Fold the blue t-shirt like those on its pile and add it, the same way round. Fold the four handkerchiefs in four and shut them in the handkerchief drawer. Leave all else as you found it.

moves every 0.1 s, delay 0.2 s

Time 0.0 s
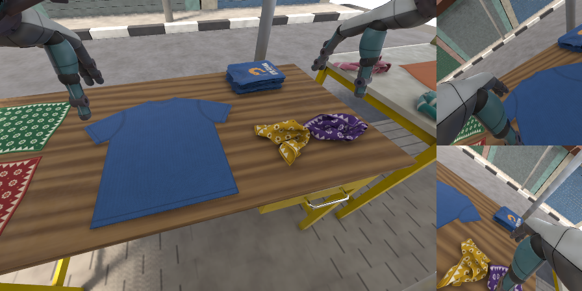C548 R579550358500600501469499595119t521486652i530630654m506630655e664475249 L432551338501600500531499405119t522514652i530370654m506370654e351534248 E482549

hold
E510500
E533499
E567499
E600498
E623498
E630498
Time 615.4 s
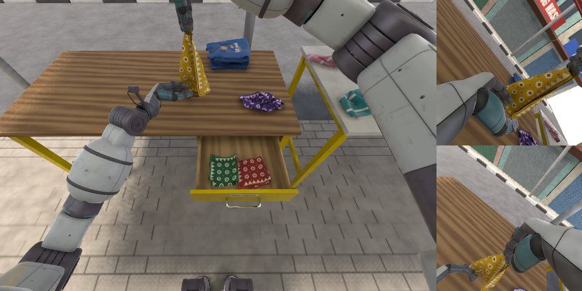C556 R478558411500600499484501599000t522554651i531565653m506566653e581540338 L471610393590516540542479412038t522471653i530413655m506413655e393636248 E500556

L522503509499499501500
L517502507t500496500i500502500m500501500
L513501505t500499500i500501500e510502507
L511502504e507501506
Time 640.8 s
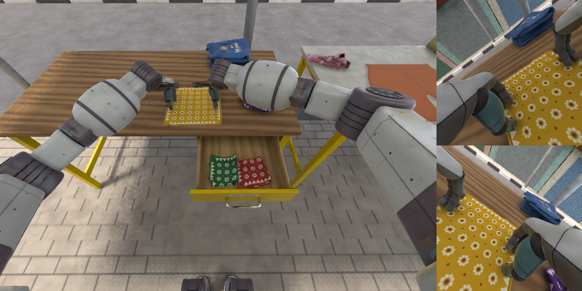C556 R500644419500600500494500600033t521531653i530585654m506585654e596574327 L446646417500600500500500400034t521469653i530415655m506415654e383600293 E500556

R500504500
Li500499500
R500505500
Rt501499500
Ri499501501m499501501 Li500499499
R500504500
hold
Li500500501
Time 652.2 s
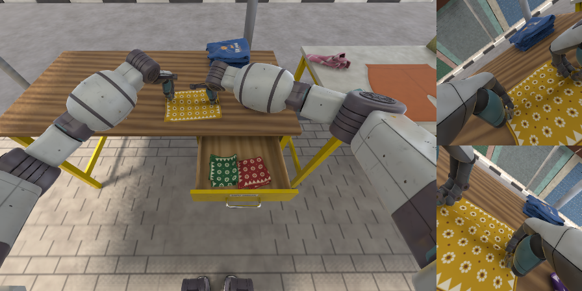C556 R497645420500600503491497600002t523551649i530571651m506575652e594577326 L446637416500600500500500400000t522446650i529430654m506435652e382597295 E500556

R500504499t501510497i500491498m501496500
R501505499
R501505499500500500500t501512496i499489497m500495499
Ri499488496
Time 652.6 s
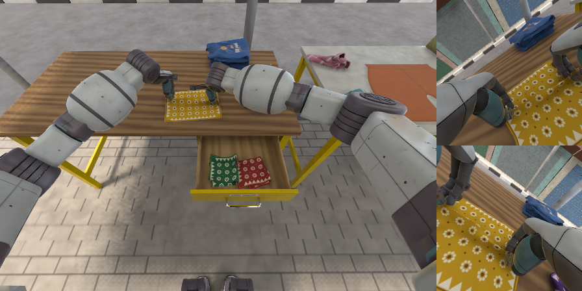C556 R497645420499600504491496600000t523552649i530571652m506573652e594578326 L446636416500600500500500400000t522446650i529430654m506435652e382597295 E500556

R500505499500500500500t501514495i499487496m500495499
Rt501515494i500486495m500495498
R501506499501500499500t501516494
Ri500486495m500495498
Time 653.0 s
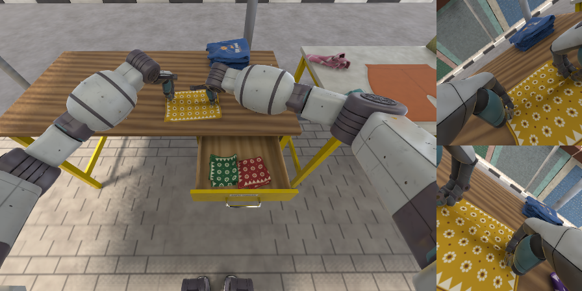C555 R497645420499600505491495599000t523552650i529571653m506571653e595578326 L446636416500600500500500400000t522446650i529430654m506435652e382597295 E500556

R501505499
R501505499t501517494i499485495
hold
Rt501517493i500484494m500495498
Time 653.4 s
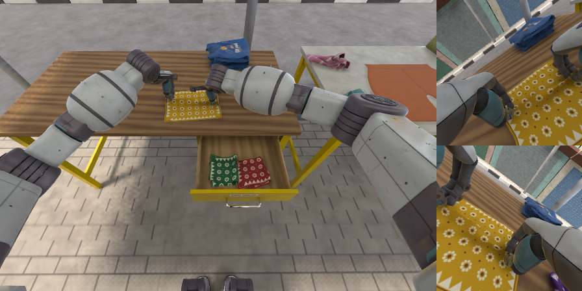C555 R497644420499600507491493599000t523552650i530571654m506569652e595578326 L446636416500600500500500400000t522446650i529430654m506435652e382597295 E500556

Rt501518493
hold
R500505499
Ri498483494
Rm501495498
hold
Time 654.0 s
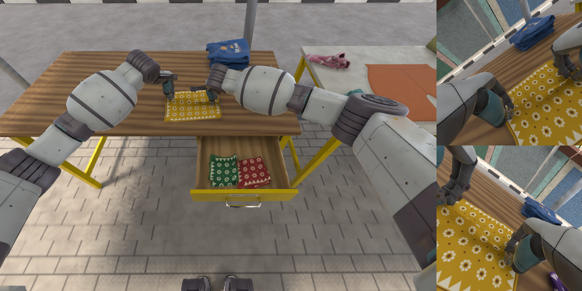C555 R497644420500600507491493599000t524552651i531571654m506569652e595578326 L446636416500600500500500400000t522446650i529430654m506435652e382597295 E500556

Rt501519492m501494498
Ri500483493
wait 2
R500501499498501500500 L500500500
R499496499497501500500 L500499500
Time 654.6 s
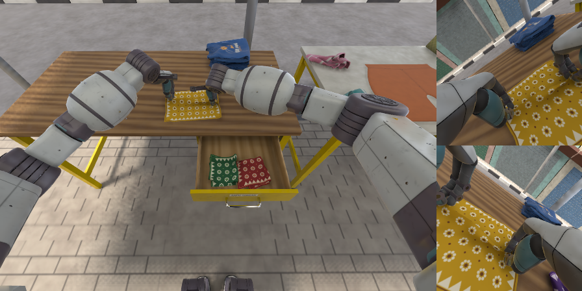C555 R497644420500600507491493599000t523551651i530570654m506568653e595578326 L446636416500600500500500400000t522446650i529430654m506435652e382597295 E500556

R499491500497501500500t501520492 L500498501
R500487501497502500500 L500497501
R501487500497502500500 L500497500
R500487500497501499500 L500497499
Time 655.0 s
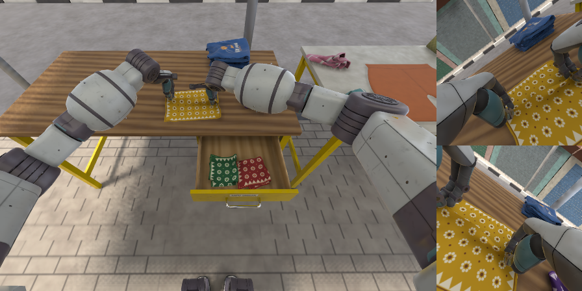C556 R497643419499600504492496600000t523551651i530570654m506567653e595577326 L446636416500600500500500400000t522446650i529430654m506435652e382597295 E500556

R500484500i499482493 L500493500
R500480501499500500500e501488504 L500488500
R501479500e503487504 L500484500
R500478500m500494498 L500484499
